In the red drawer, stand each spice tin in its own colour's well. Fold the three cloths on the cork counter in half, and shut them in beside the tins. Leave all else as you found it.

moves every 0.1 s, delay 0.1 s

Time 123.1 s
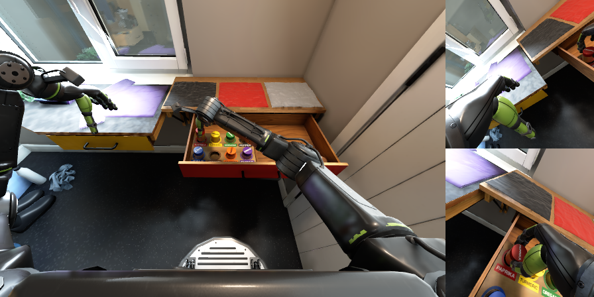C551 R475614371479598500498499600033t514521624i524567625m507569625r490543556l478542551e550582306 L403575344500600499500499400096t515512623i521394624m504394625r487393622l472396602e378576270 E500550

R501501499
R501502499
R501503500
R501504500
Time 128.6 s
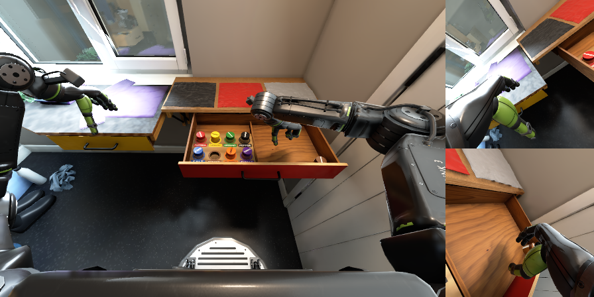C551 R564607349519597487591487539050t515514624i524579626m506579626r490540566l479539560e593548302 L402575344500600499500499400096t515512623i521394624m504394625r487393622l472396602e378576269 E500550

R537499490498515494500e507485495
R536499489498515494500e508487494
R535499489499515494500e506488495
R534500488499515495500e506490495
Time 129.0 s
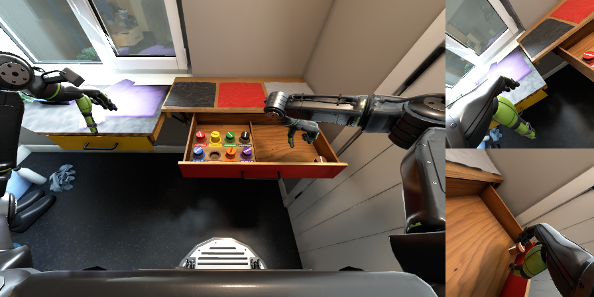C551 R580607345524595479596479518050t515514624i524579626m506579626r490540566l479539560e596543300 L402575344500600499500499400096t515512623i521394624m504394625r487393622l472396602e377577269 E500550

R532504488499511496500e507491494
R529511488499505498500e508491493
R524515489
R518514491
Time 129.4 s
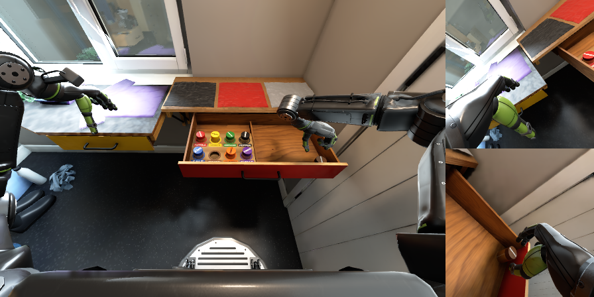C551 R593610340525593475597475505050t515514624i524579626m506579626r490540566l479539560e600539297 L402575344500600499500499400096t515512623i521394624m504394625r487393622l472396602e377576269 E500550

R512511493
R505504497
hold
hold
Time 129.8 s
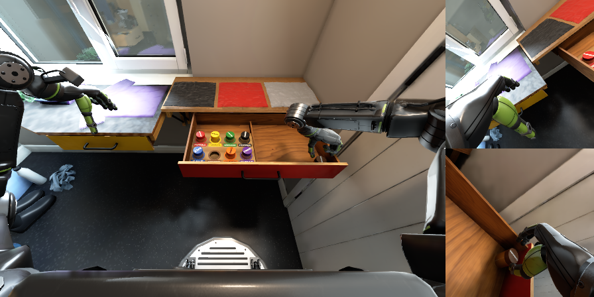C551 R597613338525593475597475505050t515514624i524579626m506579626r490540566l479539560e602541295 L402575344500600499500499400096t515512623i521394624m504394625r487393622l472396602e377576269 E500550

R502502496
R504505493
R504508493
R503510496
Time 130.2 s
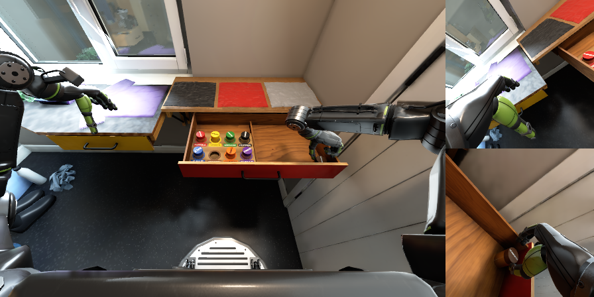C551 R598616336525593475597475505050t515514624i524579626m506579626r490540566l479539560e604542295 L402575344500600499500499400096t515512623i521394624m504394625r487393622l472396602e377576269 E500550

R502511498
R501510499
R500510498
R501512498m501501500
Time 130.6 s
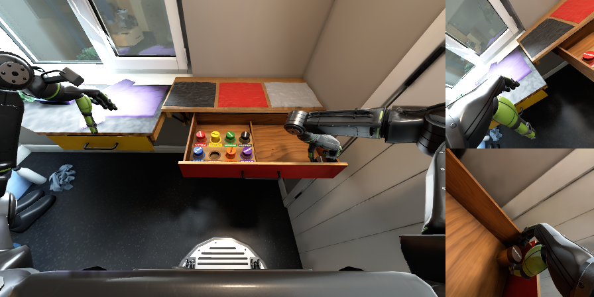C551 R598619336527593475596474505051t515514624i524579626m506581625r490540566l479539560e604544296 L402575344501600499500499400096t515512623i521394624m504394625r487393622l472396602e378576270 E500550

hold
R503510498m501497501
hold
Rm502496501
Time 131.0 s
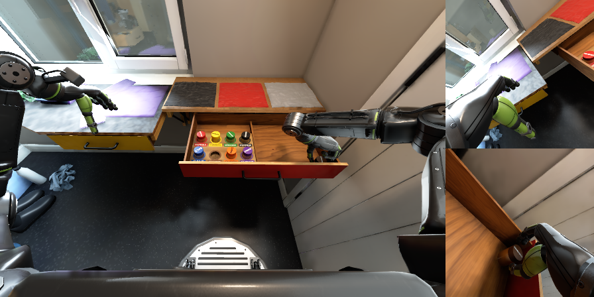C551 R598619336529593475596472505052t515514624i524579626m505582625r490540566l479539560e603544297 L403575344500600499500499400096t515512623i521394624m504394625r487393622l472396602e378576270 E500550

Rm502495501
R502504498
R501498499m502495501
R500494499m502494500e503493497
R499491499
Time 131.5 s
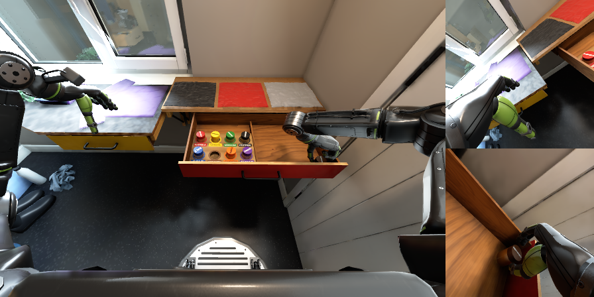C551 R598618335527593475596474505049t515514624i524579626m507577626r490540566l479539560e603543295 L403575344500600499500499400096t515512623i521394624m504394625r487393622l472396602e377576270 E500550

R498492499m500501500
Rm499503500
hold
hold
